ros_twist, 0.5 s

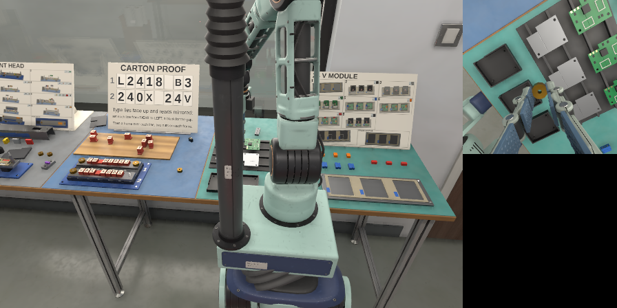R 361 159 138, 1 -1 -100, 97 -25 1, 22. Base. Camera -559 70 746, 80 10 -59, 11 -99 -2

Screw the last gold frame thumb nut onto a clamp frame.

twist: {linear: {x: -0.067, y: 0.270, z: 0.000}, angular: {x: 0.00, y: 0.00, z: 0.58}}
gripper: {position: 0.013}
cmd_vel: {linear: {x: 0.000, y: 0.000}, angular: {z: 0.000}}
